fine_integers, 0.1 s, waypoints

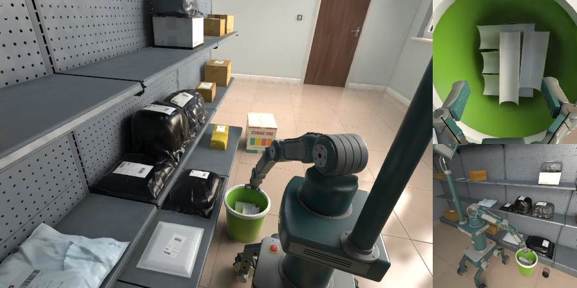R 321 -533 360, 18 -32 -93, -98 -17 -13, 70. Base. Camera 166 660 1356, 28 -82 -49, -94 -34 3
32106,-53346,35961,22517,-19342,5295,6999,0,0,0

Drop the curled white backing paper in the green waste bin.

31558,-52345,40204,22493,-19342,5340,6917,5,-45,0
